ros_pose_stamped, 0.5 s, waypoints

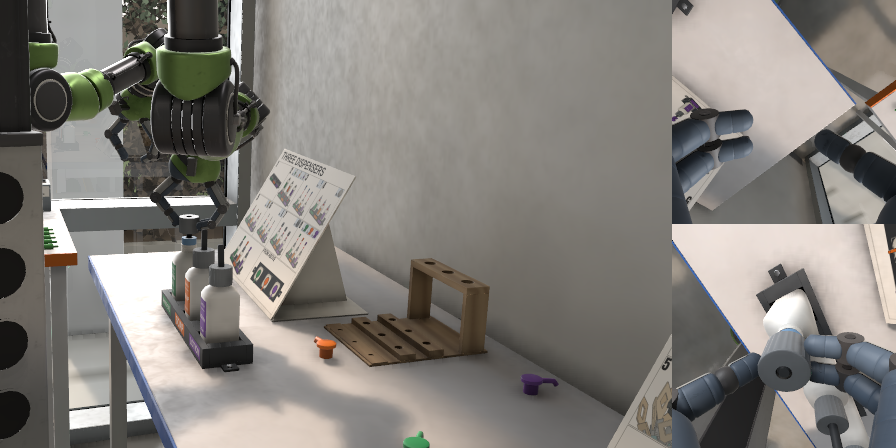R 307 106 159, -7 7 -100, 72 -69 -10, 29, tips 0 -23 129, 12 23 131, -12 23 130. L 367 385 242, 0 0 -100, -34 94 0, 45, tips 0 32 130, 12 -31 131, -12 -31 131. Base. Camera -479 -1051 464, 69 69 -20, 71 -70 5
right_pose: {position: {x: 0.3070, y: 0.1055, z: 0.1591}, orientation: {x: -0.919, y: -0.392, z: 0.021, w: 0.045}}
right_gripper: {position: 0.0289}
right_thumb: {thumb_x: 0.0000, thumb_y: -0.0230, thumb_z: 0.1291}
right_index: {index_x: 0.0115, index_y: 0.0230, index_z: 0.1306}
right_middle: {middle_x: -0.0115, middle_y: 0.0230, middle_z: 0.1305}
left_pose: {position: {x: 0.3667, y: 0.3855, z: 0.2415}, orientation: {x: 0.173, y: -0.985, z: 0.002, w: 0.002}}
left_gripper: {position: 0.0454}
left_thumb: {thumb_x: 0.0000, thumb_y: 0.0317, thumb_z: 0.1295}
left_index: {index_x: 0.0115, index_y: -0.0308, index_z: 0.1308}
left_middle: {middle_x: -0.0115, middle_y: -0.0308, middle_z: 0.1308}
base: {forward: 0.0000, left: 0.0000, turn_left: 0.000}

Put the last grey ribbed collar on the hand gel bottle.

right_pose: {position: {x: 0.3063, y: 0.1051, z: 0.1539}, orientation: {x: -0.919, y: -0.392, z: 0.019, w: 0.039}}
right_gripper: {position: 0.0139}
right_thumb: {thumb_x: 0.0000, thumb_y: -0.0144, thumb_z: 0.1261}
right_index: {index_x: 0.0115, index_y: 0.0130, index_z: 0.1257}
right_middle: {middle_x: -0.0115, middle_y: 0.0120, middle_z: 0.1245}
left_pose: {position: {x: 0.3668, y: 0.3857, z: 0.2415}, orientation: {x: 0.173, y: -0.985, z: 0.002, w: 0.002}}
left_gripper: {position: 0.0452}
left_thumb: {thumb_x: 0.0000, thumb_y: 0.0319, thumb_z: 0.1291}
left_index: {index_x: 0.0115, index_y: -0.0308, index_z: 0.1301}
left_middle: {middle_x: -0.0115, middle_y: -0.0308, middle_z: 0.1301}
base: {forward: 0.0000, left: -0.0001, turn_left: 0.000}
